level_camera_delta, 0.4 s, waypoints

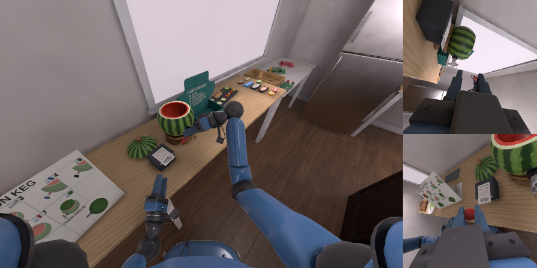R -62 432 426, -83 56 1, 38 57 73, 23. L -171 550 263, 2 -16 99, -21 -97 -15, 34. Base. Camera 713, 0 72 70, 100 0 0

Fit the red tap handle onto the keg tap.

R534484587536489475487 L519507521504504555503 B500500500
